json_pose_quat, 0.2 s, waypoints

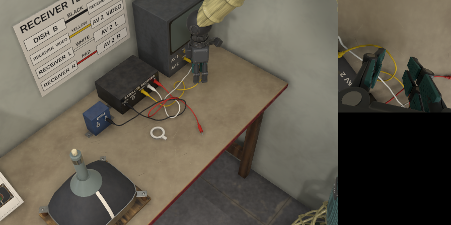R 671 -411 88, -3 0 -100, -34 94 1, 46. Base. Camera 465 620 1119, 20 -61 -77, -96 -27 -3
{"arm": {"position": [0.671, -0.411, 0.088], "rotation": [0.013, 0.174, -0.985, -0.003], "gripper": 0.046}, "base": [0.000, 0.000, 0.000]}

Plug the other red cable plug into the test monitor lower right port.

{"arm": {"position": [0.668, -0.383, 0.083], "rotation": [0.014, 0.324, -0.946, -0.005]}}
